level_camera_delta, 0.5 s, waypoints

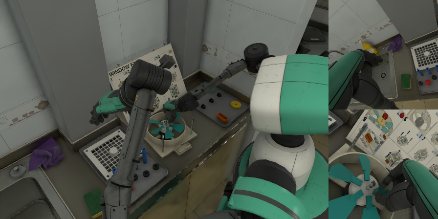R 32 854 841, 1 100 8, -64 -5 77, 2, tips 15 35 124, 16 59 126, 6 46 63, -10 43 56, -22 42 51. L -108 472 446, 0 100 0, 87 0 -49, 96, tips 15 12 123, 21 -106 124, 4 -106 125, -13 -107 122, -28 -104 102. Base. Camera 1719, 0 69 73, 100 -1 0

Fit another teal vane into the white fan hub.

R501507500500500500498t501508498i502491497m500499500r500499500l500500500 L501499499500500500500 B500500500
